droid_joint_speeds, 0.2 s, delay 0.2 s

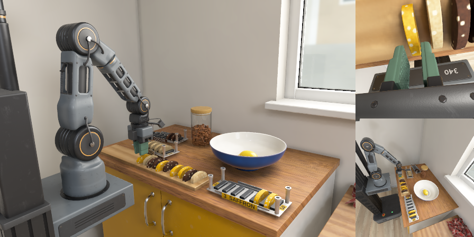R joints -4 0 142 0 38 7, 330 18 963, -1 0 -100, -5 -100 0, 19. Torso joints 518. Base. Camera -378 -805 1362, 73 64 -24, 65 -76 -3

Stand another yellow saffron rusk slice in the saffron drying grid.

[0.00, 0.06, 0.00, 0.00, -0.07, 0.00, 0.87, 0.000, 0.000, 0.000, 0.00]
